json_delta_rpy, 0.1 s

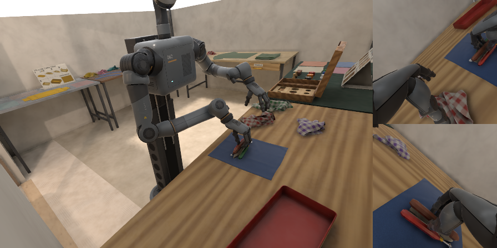R 455 19 837, 11 1 -99, 99 5 11, 14, tips 16 28 124, 25 59 125, 6 59 125, -14 57 121. L 418 271 924, 0 -1 -100, -97 24 0, 96, tips 17 13 122, 29 -106 123, 6 -107 125, -18 -107 121. Base. Camera 749 -716 1379, -58 66 -47, 78 61 -11

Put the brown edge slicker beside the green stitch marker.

{"right": {"grip": 0.02, "thumb": {"thumb_x": -0.5, "thumb_y": -5.1, "thumb_z": 1.0}, "index": {"index_x": 0.0, "index_y": 3.1, "index_z": 1.0}, "middle": {"middle_x": 0.0, "middle_y": 1.5, "middle_z": 0.5}, "ring": {"ring_x": 0.0, "ring_y": 1.1, "ring_z": 0.5}}}
